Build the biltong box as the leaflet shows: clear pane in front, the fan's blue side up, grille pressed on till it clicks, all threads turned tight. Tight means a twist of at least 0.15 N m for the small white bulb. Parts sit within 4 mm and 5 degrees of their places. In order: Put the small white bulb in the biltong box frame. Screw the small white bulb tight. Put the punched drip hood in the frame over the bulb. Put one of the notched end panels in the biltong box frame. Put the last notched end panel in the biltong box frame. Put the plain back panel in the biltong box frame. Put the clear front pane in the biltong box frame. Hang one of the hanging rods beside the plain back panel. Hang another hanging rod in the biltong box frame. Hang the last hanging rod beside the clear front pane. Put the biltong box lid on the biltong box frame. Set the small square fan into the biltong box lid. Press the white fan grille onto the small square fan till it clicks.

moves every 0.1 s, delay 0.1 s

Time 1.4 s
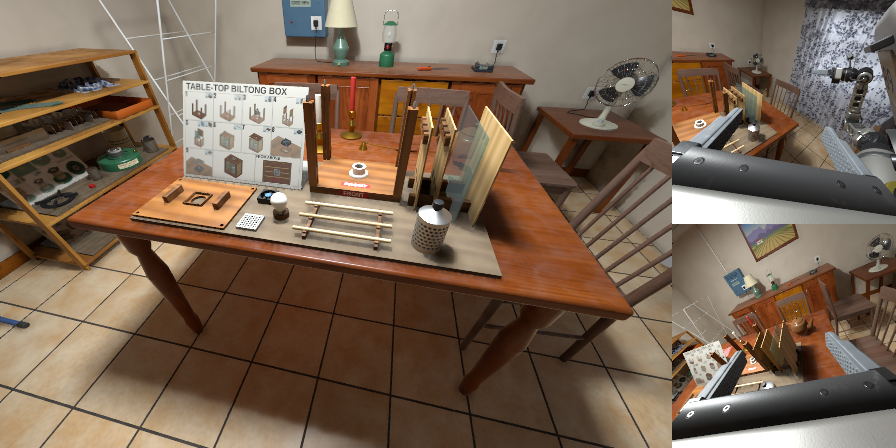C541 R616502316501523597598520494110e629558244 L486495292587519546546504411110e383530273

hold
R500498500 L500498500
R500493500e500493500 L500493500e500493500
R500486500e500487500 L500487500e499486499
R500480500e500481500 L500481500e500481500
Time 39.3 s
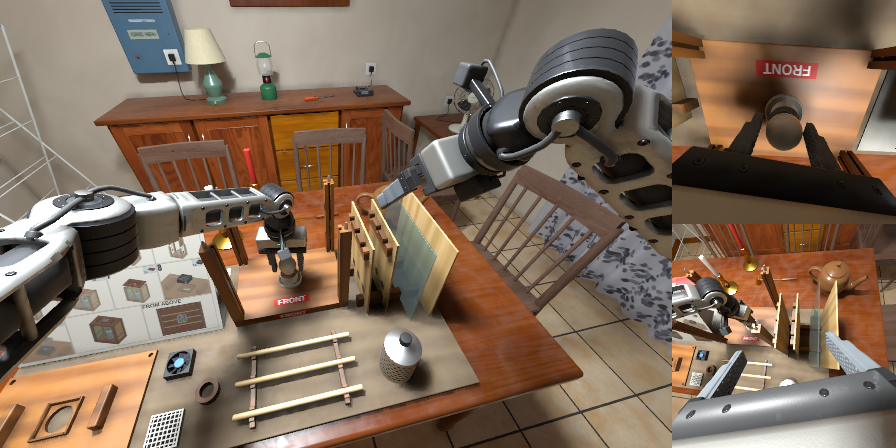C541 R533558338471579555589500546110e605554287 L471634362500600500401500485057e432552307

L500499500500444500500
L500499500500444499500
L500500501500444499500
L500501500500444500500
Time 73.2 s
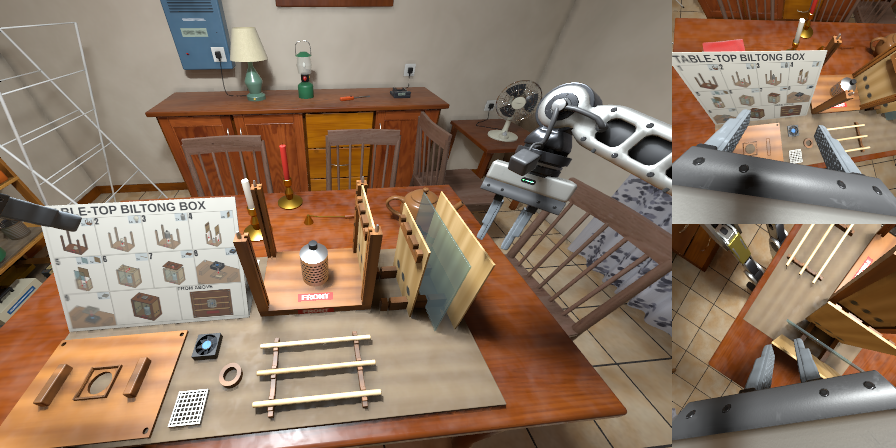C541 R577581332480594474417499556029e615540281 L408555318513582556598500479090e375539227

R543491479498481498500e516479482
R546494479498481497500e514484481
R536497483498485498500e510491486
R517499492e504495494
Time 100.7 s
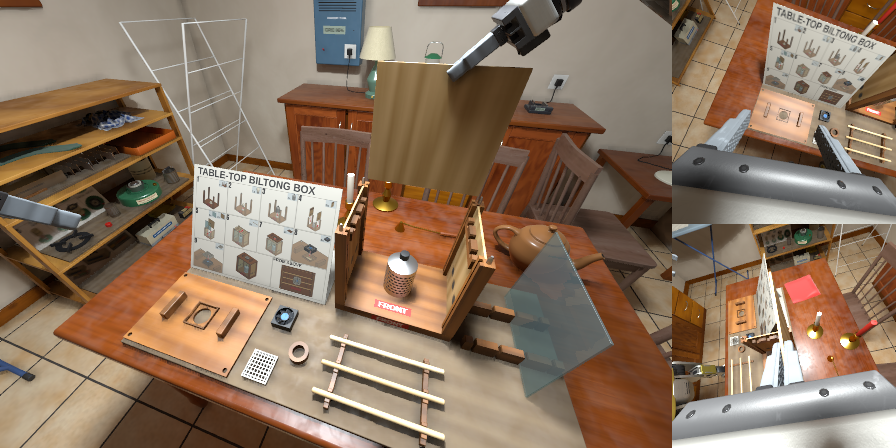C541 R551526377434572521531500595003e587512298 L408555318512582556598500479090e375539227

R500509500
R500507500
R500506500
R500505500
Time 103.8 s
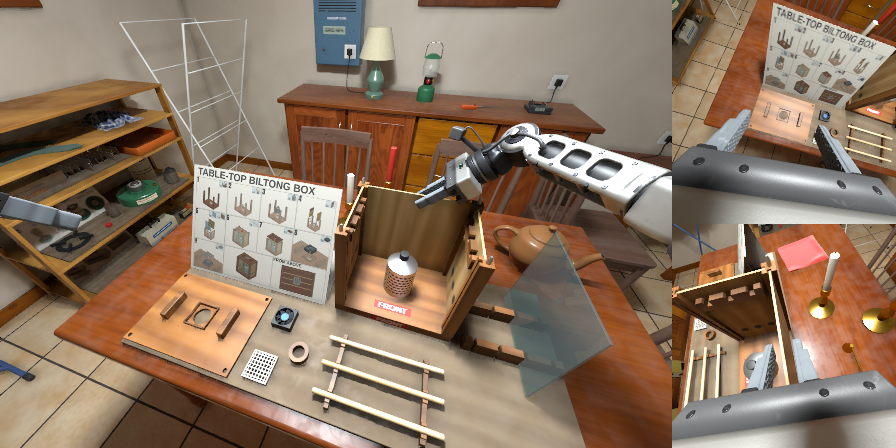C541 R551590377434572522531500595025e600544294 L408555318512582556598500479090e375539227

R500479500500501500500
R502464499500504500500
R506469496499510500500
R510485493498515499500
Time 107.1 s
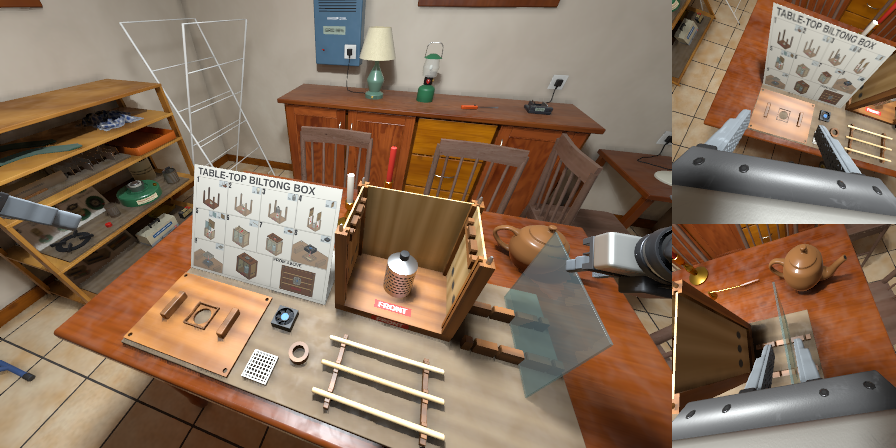C541 R608589324516582555596501471028e634535231 L408555318512582556598500479090e375539227

R499514500
hold
hold
R500500500500500500472
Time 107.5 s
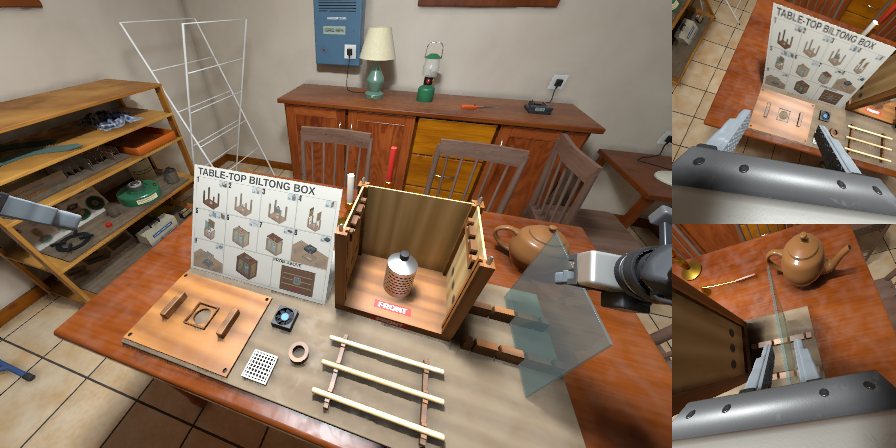C541 R608596324516582555596501471028e634535233 L408555318512582556598500479090e375539227

hold
hold
hold
R500496500
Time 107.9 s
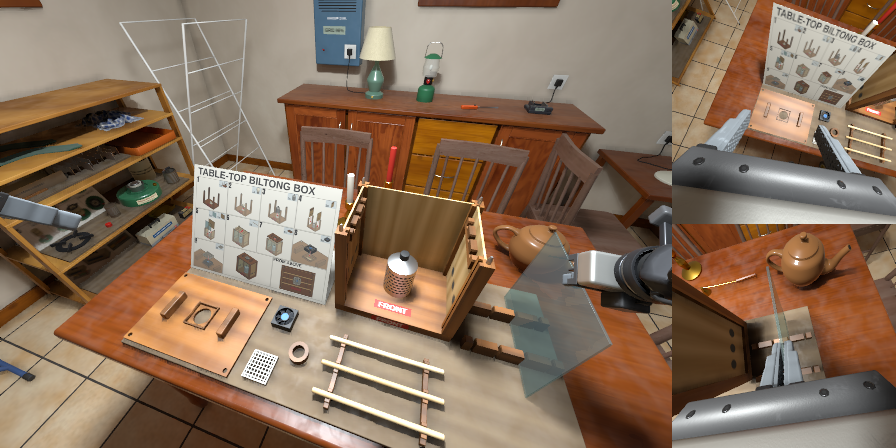C541 R608596324516582555596501471003e634535233 L408555318512582556598500479090e375539227

R501478500
R501457500501499500500
R499447500501493500500
R498445500501487500500
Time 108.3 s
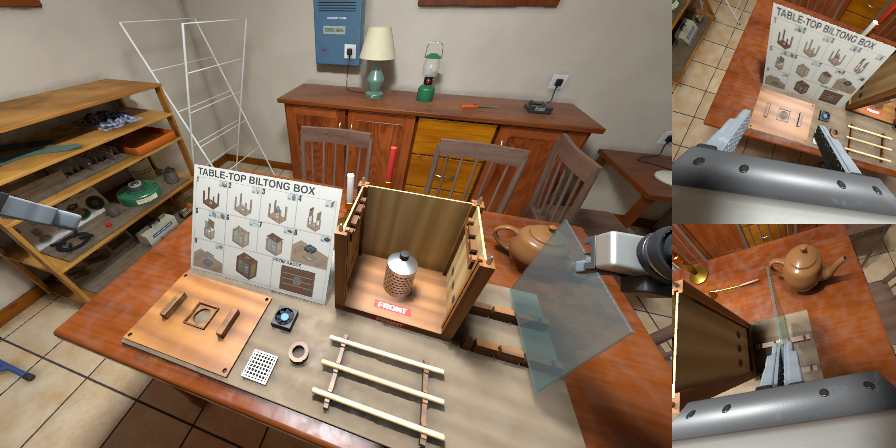C541 R608581324513582555597502475004e634535230 L408555318512582556598500479090e375539227

R496446501501484499500
R495447502501482499500
R493447502501482500500
R491447502501482500500
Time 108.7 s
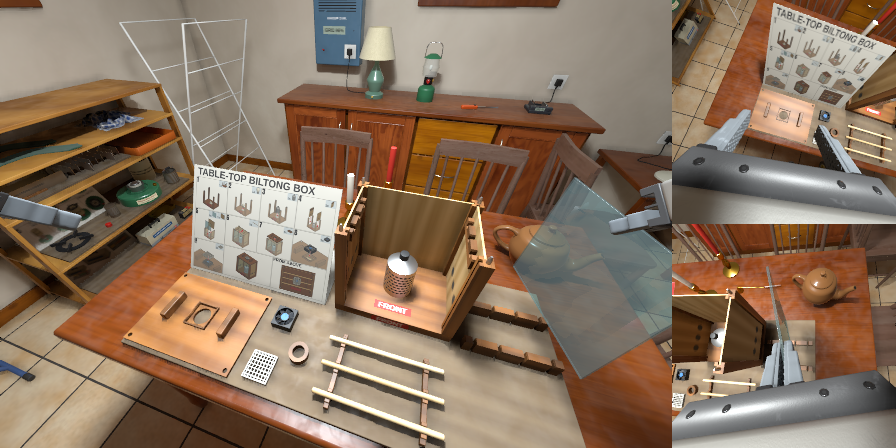C541 R606561324501582557600501497004e634534229 L408555318512582556598500479090e375539227

R488448502501482500500
R485449502501482500500
R481451502502482500500e497486522
R477454503502482500500e496481523
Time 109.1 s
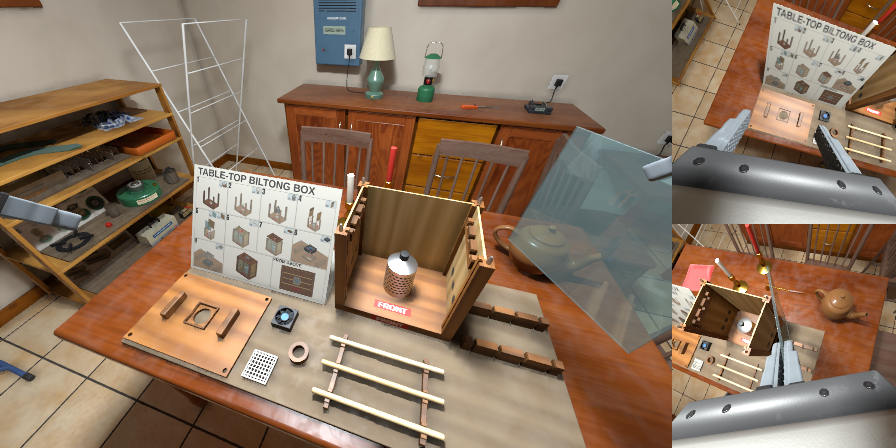C541 R601539325485582555597502524004e634531236 L408555318512582556598500479090e375539227

R474459504501483499500
R470465505500483499500
R465474506501482500500
R462482506501482500500
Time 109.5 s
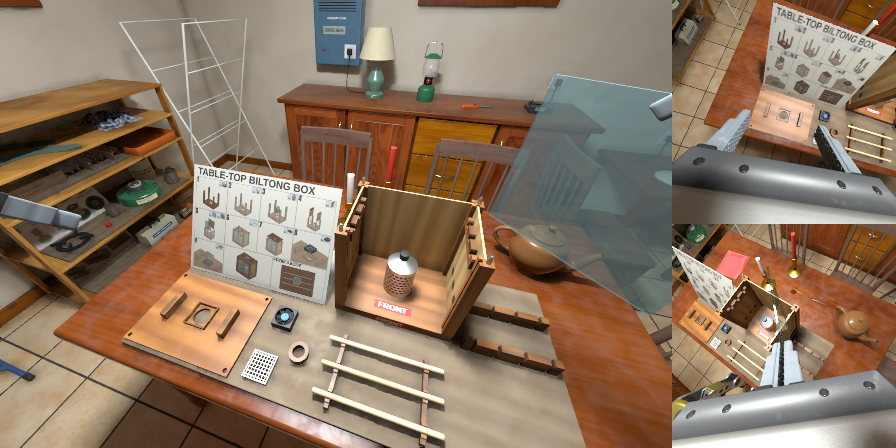C541 R587522327470582548585501552004e631520250 L408555318512582556598500479090e375539227

R459489507501482500500
R456493509500482500500
R453495509500482500500e486486527
R451497509500482500500e484486527
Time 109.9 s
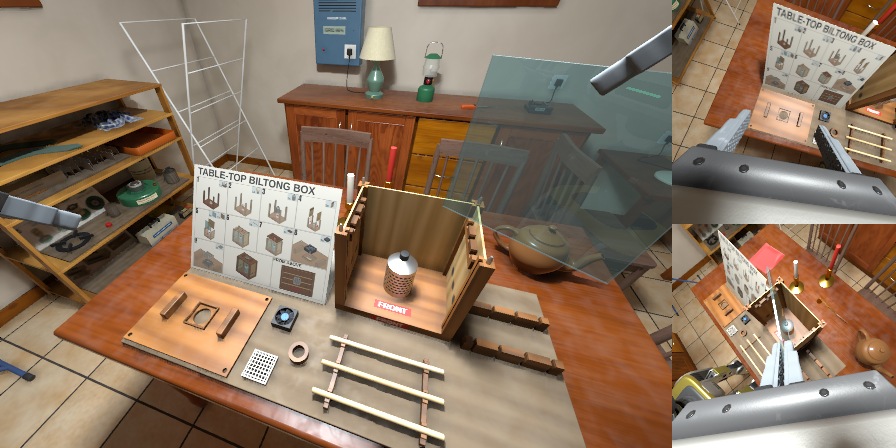C541 R568518330458582538568501574004e625514261 L408555318512582556598500479090e375539227

R451498508501483500500e482488528
R451500509500483500500e480490529
R451501509500482500500
R454505508500482500500
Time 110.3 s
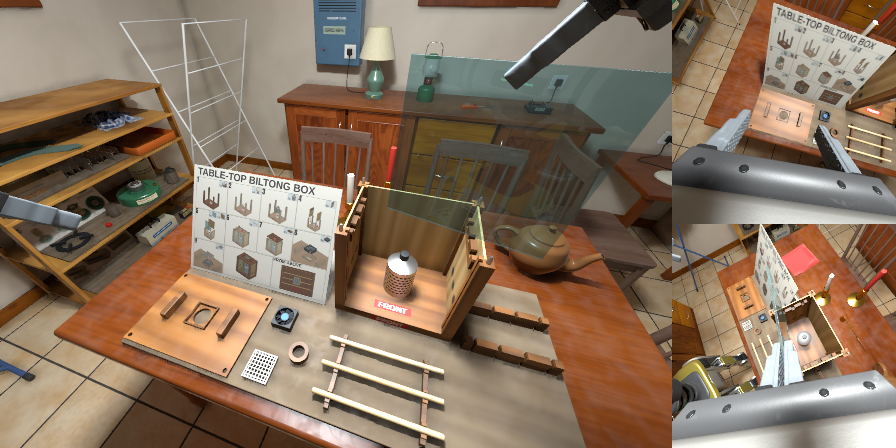C541 R546519334449582526546500589004e616510274 L408555318512582556598500479090e375539227

R465512505501486500500
R479517503501490500500
R491512501
R498504500
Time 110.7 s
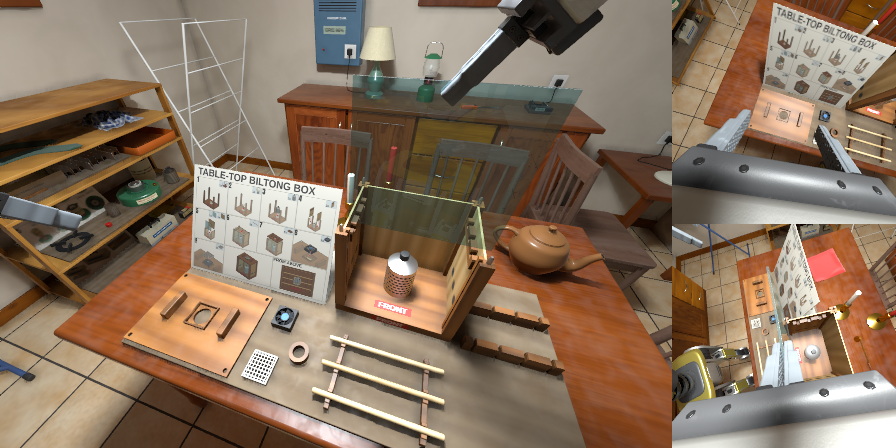C541 R535524336446582518531500595004e612511280 L408555318512582556598500479090e375539227

hold
hold
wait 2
R500503500
R499507499
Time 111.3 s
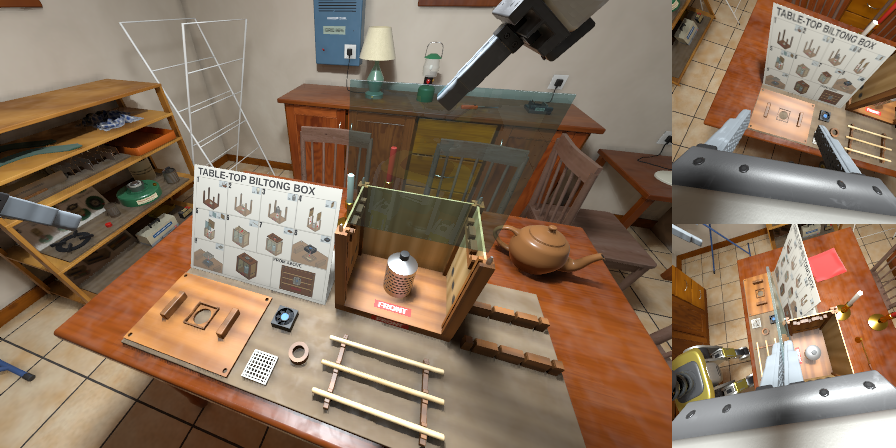C541 R535524336446582518531500595004e611511281 L408555318512582556598500479090e375539227

R500510499
R500509500
R500508500
R500506500
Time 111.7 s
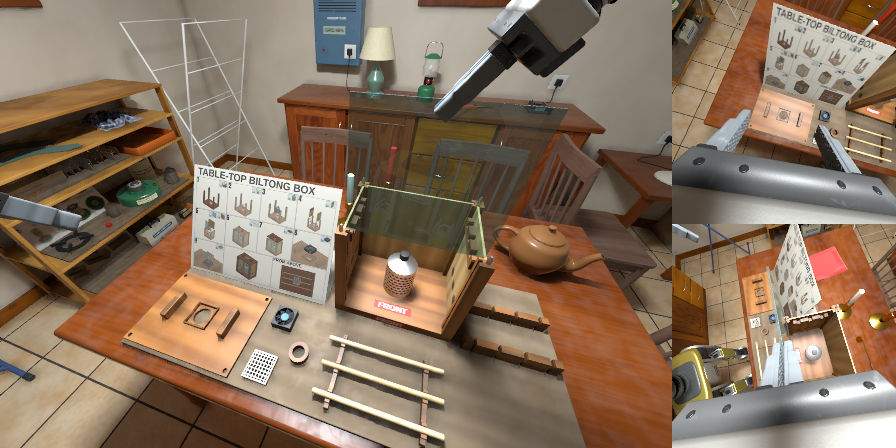C541 R535529336446582518531500595004e613514281 L408555318512582556598500479090e375539227

R500505500
R500505500
hold
hold
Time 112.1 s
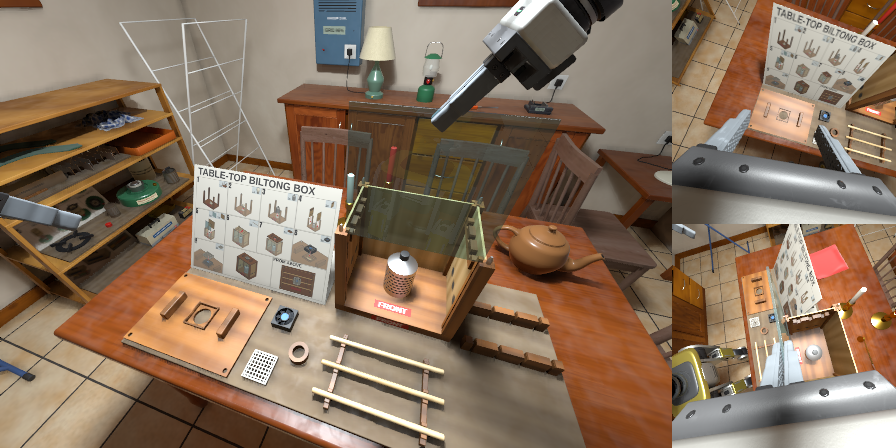C541 R535531336446582518531500595004e613515280 L408555318512582556598500479090e375539227

hold
R500514499
R501528499500500501500
R502536500e508514495
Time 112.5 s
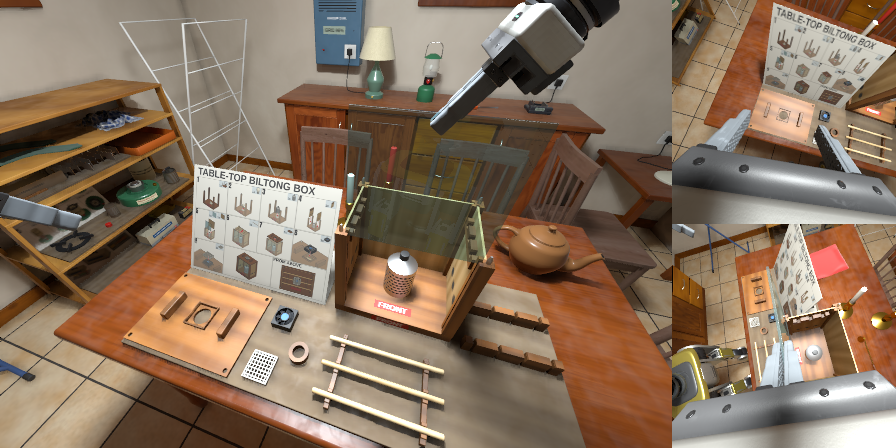C541 R535536336446582518531499595004e615518280 L408555318513582556598500479090e375539227

R501537500e507514496
R500540500e506515497
R500544500e505515497
R500548500
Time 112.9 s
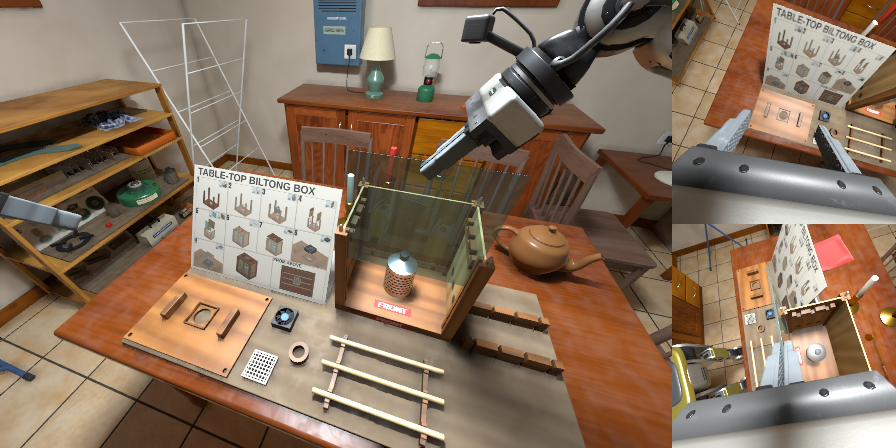C541 R535553336445582518531500595004e618524278 L408555318513582556598500479090e375539227

R500549500
R500549500
R500548500
R500543499
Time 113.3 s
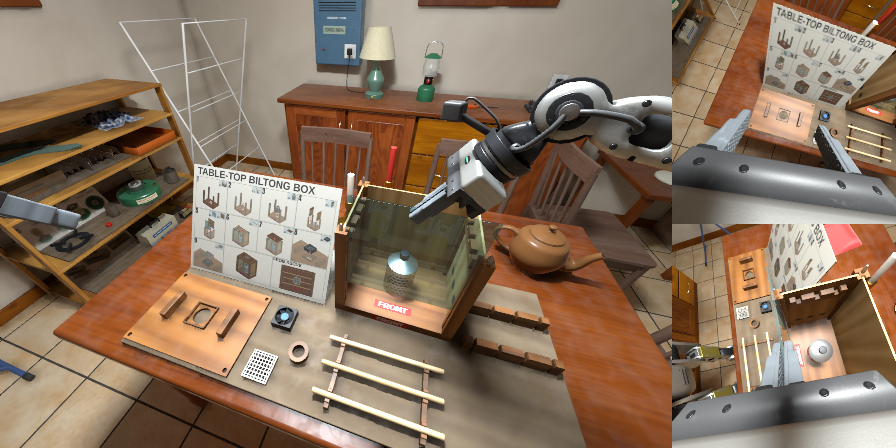C541 R535574336445582518531500595004e619532277 L408555318512582556598500479090e375539227

R500536499
R500526500
R500517500
R500508500
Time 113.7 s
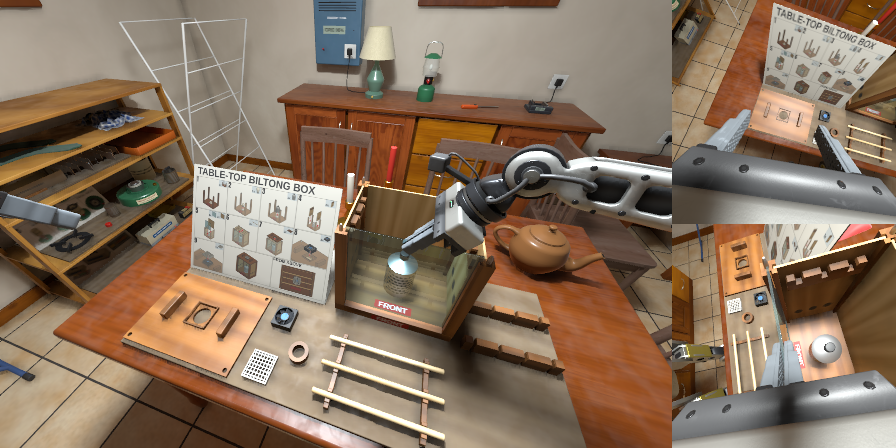C541 R535588336445582518531500595004e619537278 L408555318512582556598500479090e375539227

hold
hold
hold
R500501500500500500522
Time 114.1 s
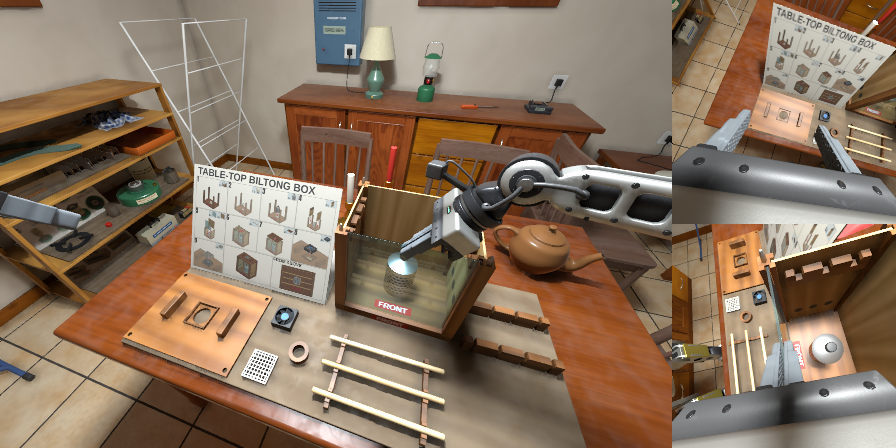C541 R535589336445582518531500595004e619537278 L408555318512582556598500479090e375539227

hold
hold
hold
R500488499e500493500
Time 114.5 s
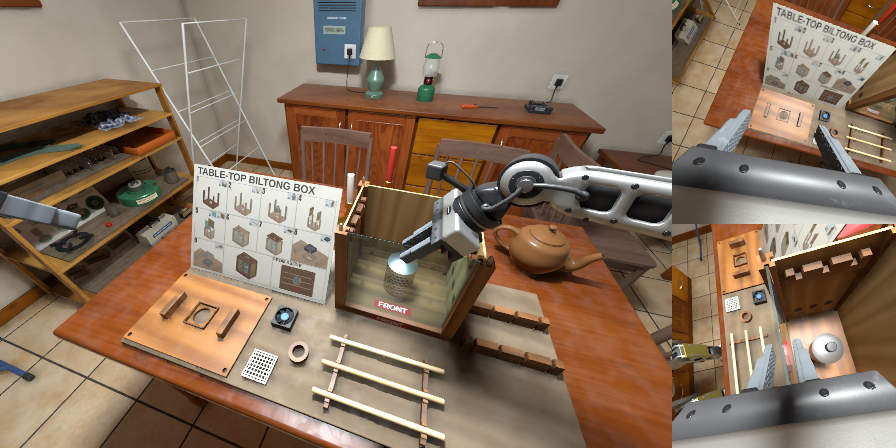C541 R535590336445582518531500595026e619537278 L408555318512582556598500479090e375539227

R499467498e502485499
R497459488e503481495
R493467472
R490487461500499500505
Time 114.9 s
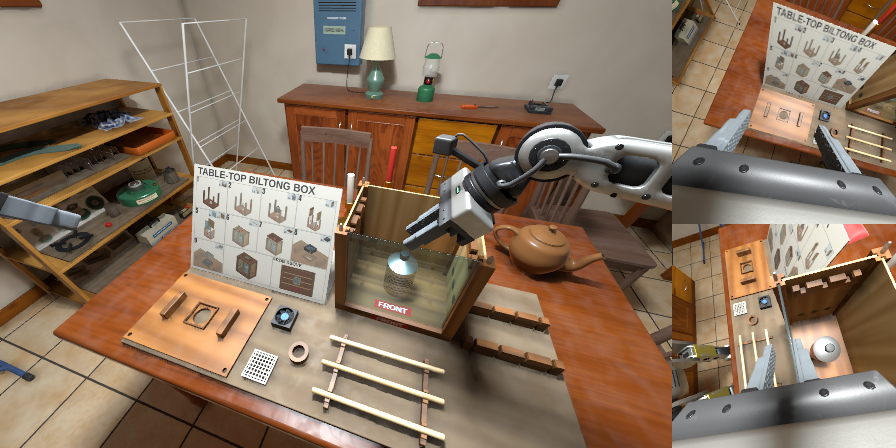C541 R534575330445582518531500595026e621531275 L408554318513582556598500479090e375539227

R489511460
R490532466500500501500
R492543476
R494548483
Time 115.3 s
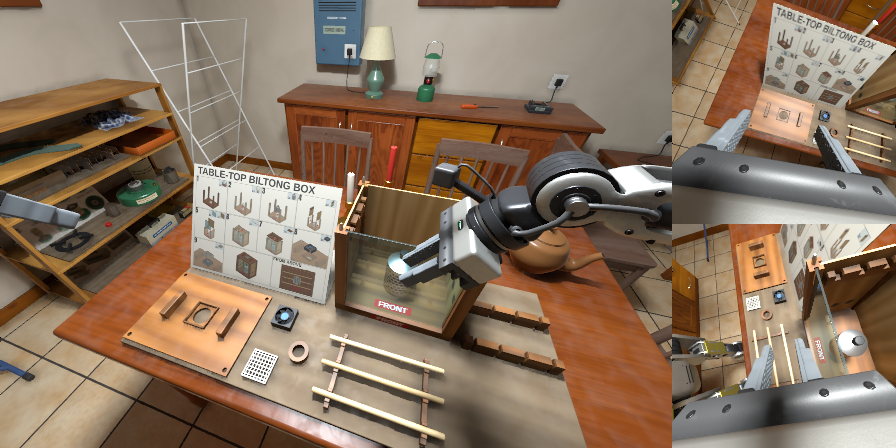C541 R530584316445581519531499595031e623533272 L408554318513582556598500479090e375539227

R495551487
R496552490e496518504
R498552494
R499552498
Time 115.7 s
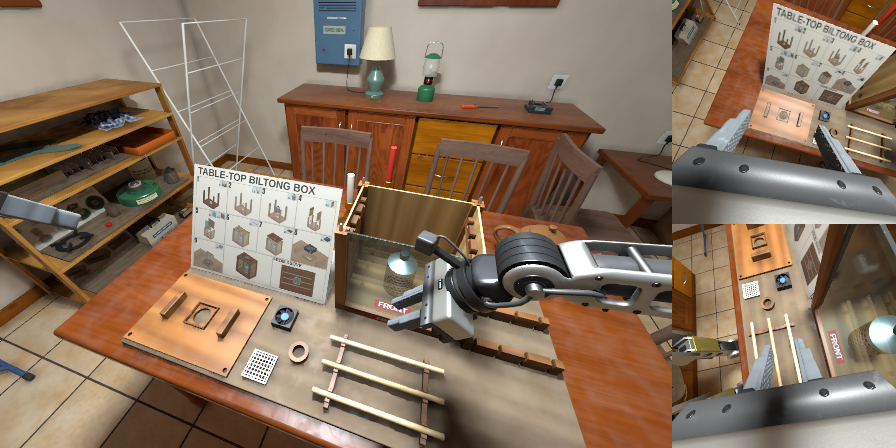C541 R528609311445581518531499595031e621544273 L408555318512582556598500479090e375539227

R499552501
R500551504500499500500
R501551507e488520509
R502540507500499501500
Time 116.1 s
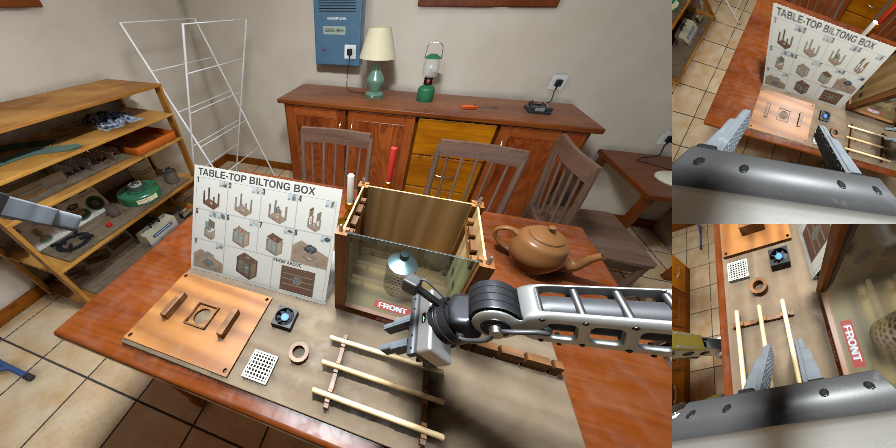C541 R528632313444581517530500595031e616554276 L408555318512582556598500479090e375539227

R501519504
hold
hold
R501499500
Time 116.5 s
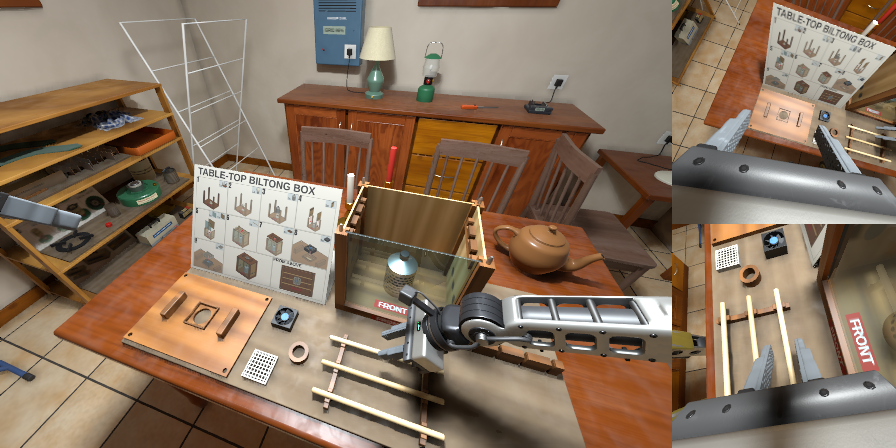C541 R528637314443581517529500596031e615556277 L408555318512582556598500479090e375539227

R501506500
R501517500500500499500
R500523500
R500521500
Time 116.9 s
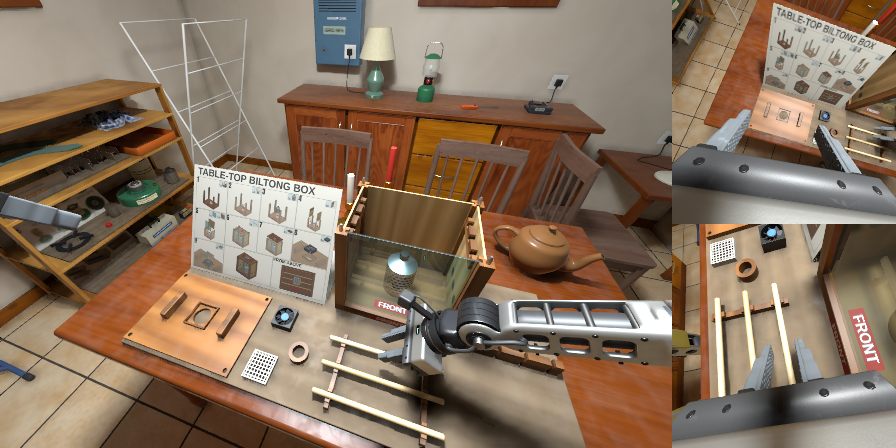C541 R528642314444581517529500596031e614558277 L408555318512582556598500479090e375539227

R500513500
R501506500
hold
R500500500
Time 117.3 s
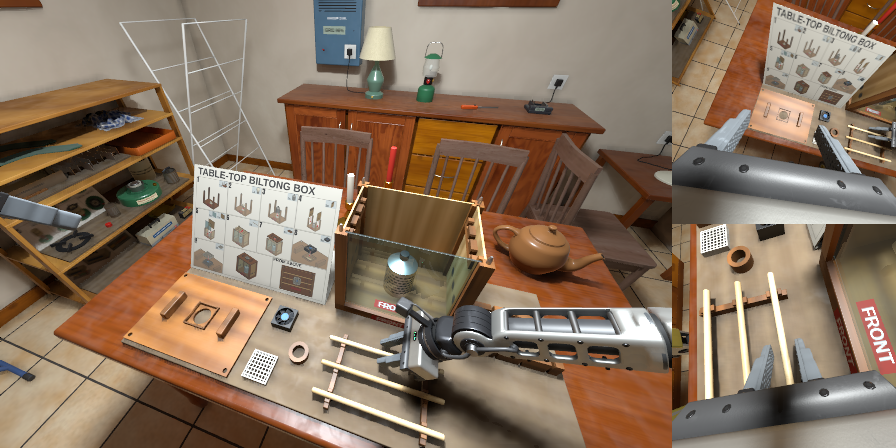C541 R528646314444581517529500596031e612561278 L408555318512582556598500479090e375539227

R500500500500501500469
hold
R500500499500500500500
hold
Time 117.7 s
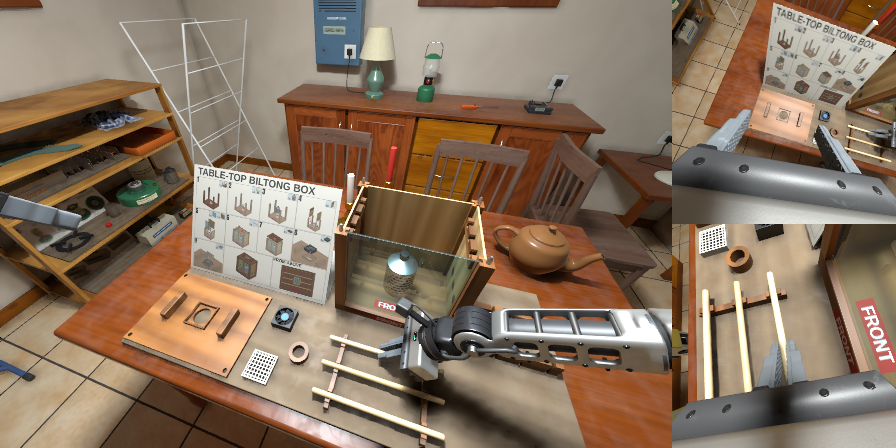C541 R528646314444581518530500595009e612561277 L408555318512582556598500479090e375539227

R500488499
R500467499e510483497
R500451497500501500500e514477494
R499448493e515476492
